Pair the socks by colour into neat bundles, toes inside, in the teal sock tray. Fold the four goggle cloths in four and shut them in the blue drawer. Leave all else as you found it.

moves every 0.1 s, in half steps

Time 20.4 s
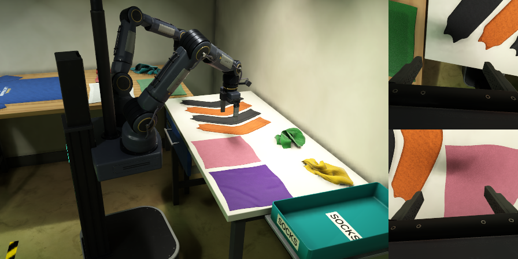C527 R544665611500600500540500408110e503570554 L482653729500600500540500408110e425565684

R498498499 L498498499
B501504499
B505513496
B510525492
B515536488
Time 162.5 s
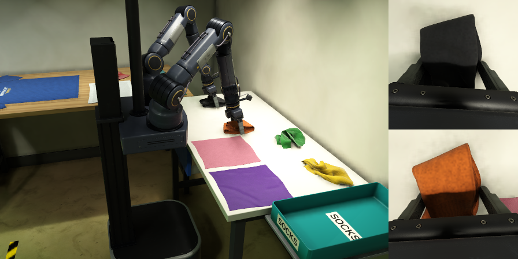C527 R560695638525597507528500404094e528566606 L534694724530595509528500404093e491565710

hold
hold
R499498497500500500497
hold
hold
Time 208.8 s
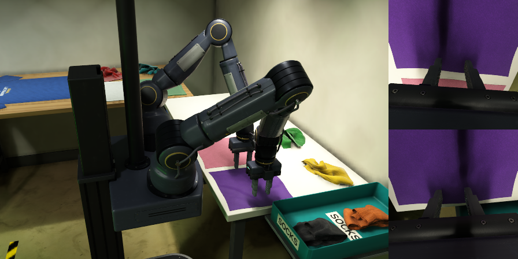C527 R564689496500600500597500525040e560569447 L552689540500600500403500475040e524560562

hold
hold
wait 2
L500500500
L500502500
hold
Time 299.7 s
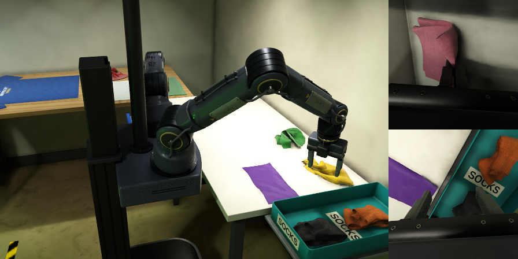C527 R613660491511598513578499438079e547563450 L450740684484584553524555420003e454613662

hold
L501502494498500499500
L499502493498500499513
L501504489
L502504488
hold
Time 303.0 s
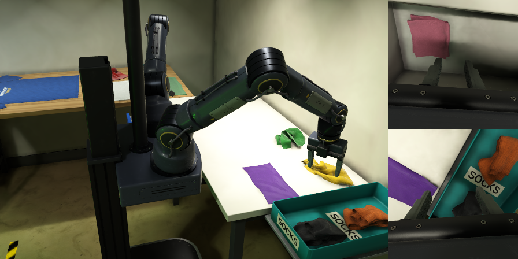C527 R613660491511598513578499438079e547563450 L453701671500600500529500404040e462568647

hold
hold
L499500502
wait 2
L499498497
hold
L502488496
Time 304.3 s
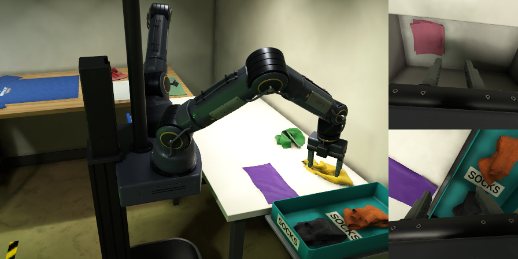C527 R613660491511598513578499437079e547563450 L460683666500600501529501404040e465555636

L560452448
L566470445497502501500
L573480442
L575484441
L574488440
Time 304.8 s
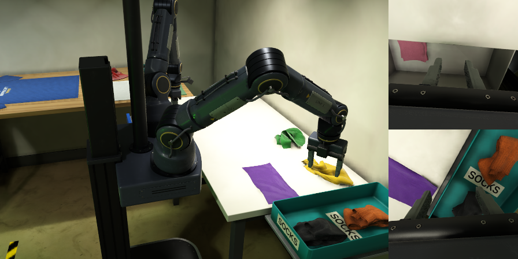C527 R613660491511598513578499438079e547563450 L480676650500600500528500404040e472545623

L574490440501502498500
L575490441
L576490439500502500500
L575492436
L574494435498502499500
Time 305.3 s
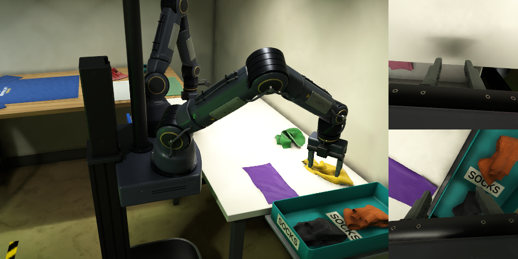C527 R613660491511598513578499438079e547563450 L501674634499600500526500403040e482542613

L572494434
L570494433
L568496432e547500451
L568496430e547502446
L567496427500502500500
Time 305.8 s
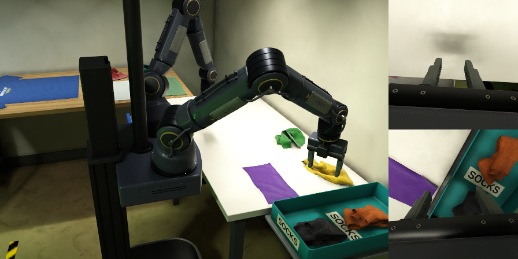C527 R613660490511598513578500438079e547563450 L521673615500600500526500403040e495542600

L560498428
L557500424
L555500423
L555500420
L554500418
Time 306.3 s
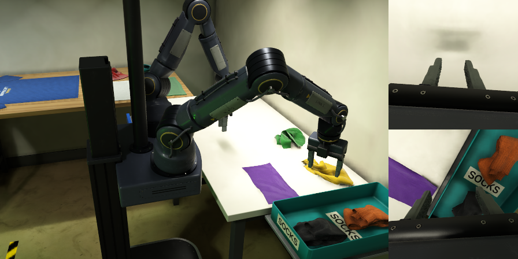C527 R613660490511598513578500438079e547563450 L537673593499600500525501403040e504543584

L553502419
L552502421
L550502420
L548504419
L549504418
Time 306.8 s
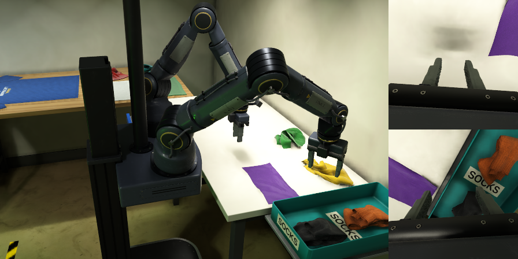C527 R613660490511598513578500438079e547563450 L552674571499600500525501403040e511548568

L549504418
L549506418
L547508418
L547508417e517534443
L546510420e516538445
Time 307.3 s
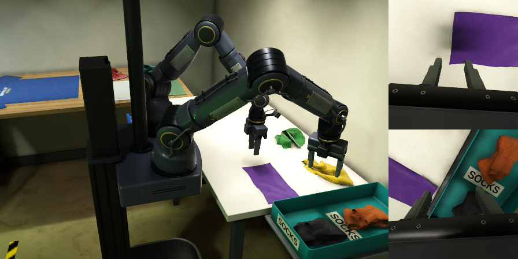C527 R613660490511598513578500437079e547562450 L564676550499600500525501403040e516556552

L544512419
L542516418
L538520418
L535528419
L525540436
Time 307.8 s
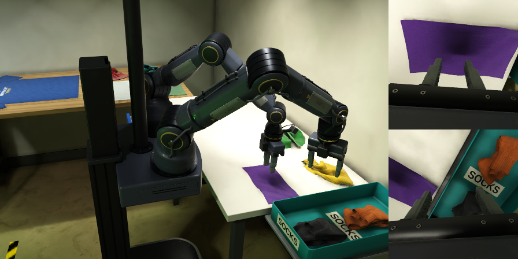C527 R613660490511598513578500438079e547562450 L576682527499600500525501403040e520569539

L512552465
L503552486
L500540496
L498530499
L499518502
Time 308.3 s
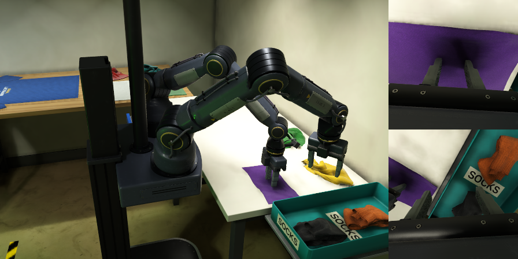C527 R613660490511598513578500438079e547562450 L578695521499600500525500403040e525580535

L498508504
hold
L496502503
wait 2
L496502503500500500490
L496502503500500500490
L496502503500500500490
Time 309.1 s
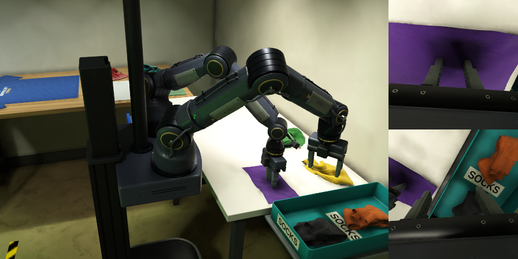C527 R613660490511598513578500438079e547563450 L578695521500600500525500403031e525580535

L496502503500500500490
hold
hold
L498502504500500500497
hold
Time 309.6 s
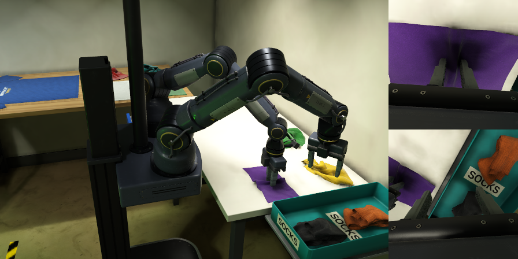C527 R613660490511598513578500438079e547563450 L578695521500600500525500403025e525580535

L497502501500500500490
hold
L496502503500500500497
hold
L496502503500500500493
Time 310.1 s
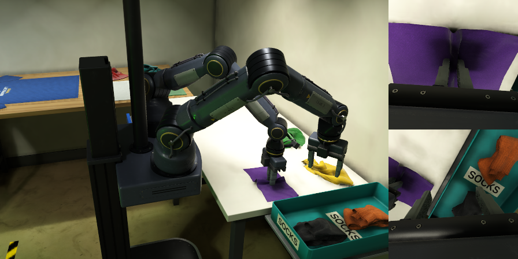C527 R613660490511598513578500438079e547563450 L578695521500600500525500403009e525580535

L496502503500500500493
hold
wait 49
L497502501
L497500501500500500508
L497496501
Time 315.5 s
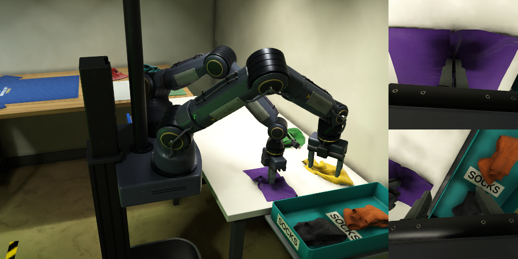C527 R613660490511598513578500438079e547563450 L578695521500600500525500403003e525580535

L496494503500500500533
L497494505
L497496505
L497498505
hold
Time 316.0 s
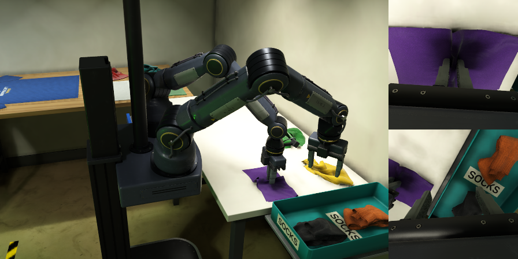C527 R613660490511598513578500438079e547562450 L578694522500600500525500403020e525579536

hold
hold
hold
L497498501
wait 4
L498498504
hold
hold
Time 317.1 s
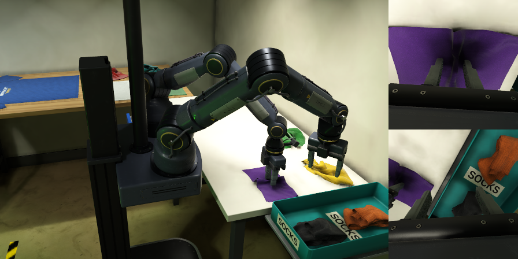C527 R613660490511598513578500438079e547562450 L578694522500600500525500403036e525579536

L497498501
hold
hold
L497504501
L497510501
L497508501
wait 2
L497502501500500500490
L497502501500500500490
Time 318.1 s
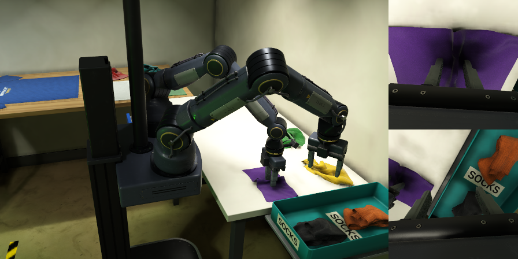C527 R613660490511598513578500438079e547563450 L578695522500600500525500403036e525579536

L497502501500500500490
hold
L496502503500500500497
hold
hold
hold
